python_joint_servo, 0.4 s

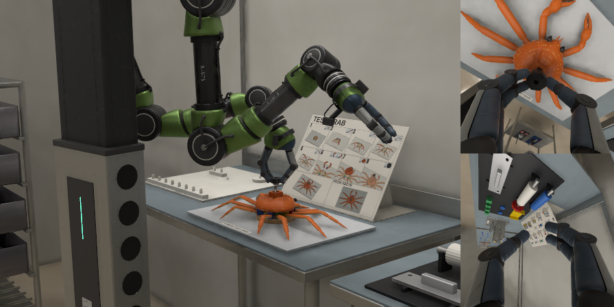R joints 62 -6 138 -40 -86 -90, 227 -643 1196, 34 -62 -70, 86 50 -3, 25, tips 0 -21 145, 12 20 147, -12 21 147. L joints -56 12 96 8 -75 167, 350 -204 1014, -4 9 -99, 35 -93 -10, 23, tips 0 21 145, 12 -20 146, -12 -19 146. Torso joints 787. Base. Camera -1056 -1442 1436, 69 70 -18, 71 -70 -2
right.servo_j([1.080, -0.107, 2.409, -0.696, -1.494, -1.570])
right.gripper.move(0.025)
right.move_thumb(0.000, -0.021, 0.145)
right.move_index(0.012, 0.020, 0.147)
right.move_middle(-0.012, 0.021, 0.147)
left.servo_j([-0.983, 0.217, 1.677, 0.134, -1.310, 2.914])
left.gripper.move(0.023)
left.move_thumb(0.000, 0.021, 0.145)
left.move_index(0.012, -0.020, 0.146)
left.move_middle(-0.012, -0.019, 0.146)
torso.move(0.787)
base.move(0.000, 0.000, 0.000)

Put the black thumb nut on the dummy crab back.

right.move_index(0.012, 0.021, 0.147)
left.servo_j([-0.984, 0.211, 1.649, 0.136, -1.276, 2.909])
left.gripper.move(0.008)
left.move_thumb(0.000, 0.006, 0.140)
left.move_index(0.012, -0.009, 0.142)
left.move_middle(-0.012, -0.007, 0.142)
